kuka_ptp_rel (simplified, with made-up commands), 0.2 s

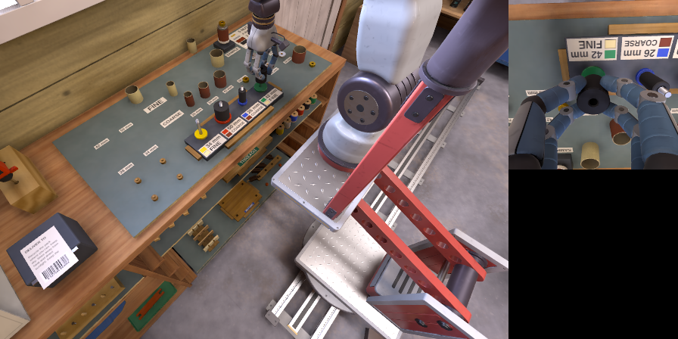R joints 8 15 136 0 30 -98, 643 -52 929, 0 0 -100, 1 100 0, 15, tips 19 -15 146, 18 16 145, -18 16 145, -18 -16 146. Torso joints 408. Base. Camera 228 465 1444, 32 -38 -87, -75 -66 1

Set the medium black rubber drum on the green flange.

PTP_REL {A1 -0.01, A2 2.11, A3 0.55, A4 0.04, A5 -2.67, A6 -0.04}
GRIP(0.6)
